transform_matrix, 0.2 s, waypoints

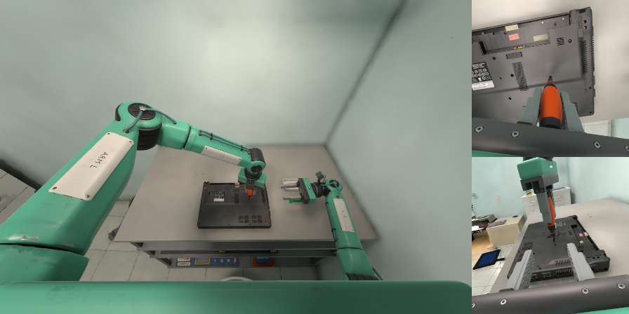R 526 -229 118, -1 99 -12, 100 1 0, 50. L 528 -70 127, 1 0 -100, -33 -94 0, 26. Base. Head 0 46. Camera 136 -2 758, 69 0 -72, 0 -100 0
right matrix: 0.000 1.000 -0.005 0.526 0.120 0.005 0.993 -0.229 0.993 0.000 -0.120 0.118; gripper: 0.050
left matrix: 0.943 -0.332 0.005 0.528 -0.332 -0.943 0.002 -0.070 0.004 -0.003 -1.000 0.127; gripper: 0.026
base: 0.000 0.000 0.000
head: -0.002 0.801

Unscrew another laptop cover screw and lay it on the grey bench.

right matrix: -0.001 1.000 -0.005 0.526 0.120 0.005 0.993 -0.229 0.993 0.000 -0.120 0.118
left matrix: 0.651 -0.759 0.004 0.528 -0.759 -0.651 0.000 -0.070 0.003 -0.003 -1.000 0.127; gripper: 0.000
